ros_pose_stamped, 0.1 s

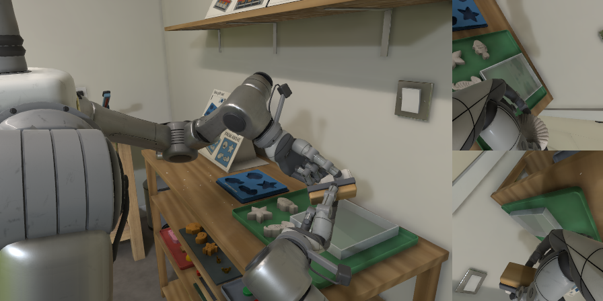R 539 -176 188, 76 26 60, 50 34 -79, 19, tips 15 28 133, 16 78 135, 7 49 68, -11 46 61. L 577 -145 209, 32 -87 -37, -55 -48 68, 31, tips 13 -18 134, 20 -82 136, 7 -49 67, -11 -46 60. Base. Camera 55 -554 480, 51 80 -31, 83 -55 -4
right_pose: {position: {x: 0.5392, y: -0.1762, z: 0.1880}, orientation: {x: -0.344, y: 0.290, z: -0.458, w: 0.767}}
right_gripper: {position: 0.0190}
right_thumb: {thumb_x: 0.0149, thumb_y: 0.0280, thumb_z: 0.1334}
right_index: {index_x: 0.0160, index_y: 0.0776, index_z: 0.1354}
right_middle: {middle_x: 0.0068, middle_y: 0.0488, middle_z: 0.0678}
right_ring: {ring_x: -0.0109, ring_y: 0.0463, ring_z: 0.0606}
left_pose: {position: {x: 0.5773, y: -0.1446, z: 0.2091}, orientation: {x: 0.809, y: -0.165, z: 0.295, w: 0.480}}
left_gripper: {position: 0.0309}
left_thumb: {thumb_x: 0.0133, thumb_y: -0.0180, thumb_z: 0.1335}
left_index: {index_x: 0.0198, index_y: -0.0816, index_z: 0.1358}
left_middle: {middle_x: 0.0068, middle_y: -0.0488, middle_z: 0.0674}
left_ring: {ring_x: -0.0110, ring_y: -0.0464, ring_z: 0.0604}
base: {forward: 0.0000, left: 0.0000, turn_left: 0.000}

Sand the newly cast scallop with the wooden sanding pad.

right_pose: {position: {x: 0.5388, y: -0.1750, z: 0.1891}, orientation: {x: -0.345, y: 0.289, z: -0.458, w: 0.767}}
right_gripper: {position: 0.0040}
right_thumb: {thumb_x: 0.0279, thumb_y: 0.0581, thumb_z: 0.1234}
right_index: {index_x: 0.0206, index_y: 0.0440, index_z: 0.1235}
right_middle: {middle_x: 0.0068, middle_y: 0.0490, middle_z: 0.0685}
right_ring: {ring_x: -0.0109, ring_y: 0.0462, ring_z: 0.0609}
left_pose: {position: {x: 0.5632, y: -0.1376, z: 0.2049}, orientation: {x: 0.809, y: -0.165, z: 0.298, w: 0.478}}
left_gripper: {position: 0.0162}
left_thumb: {thumb_x: 0.0183, thumb_y: -0.0521, thumb_z: 0.1245}
left_index: {index_x: 0.0205, index_y: -0.0465, index_z: 0.1245}
left_middle: {middle_x: 0.0068, middle_y: -0.0481, middle_z: 0.0676}
left_ring: {ring_x: -0.0110, ring_y: -0.0456, ring_z: 0.0611}
base: {forward: 0.0000, left: 0.0002, turn_left: 0.000}
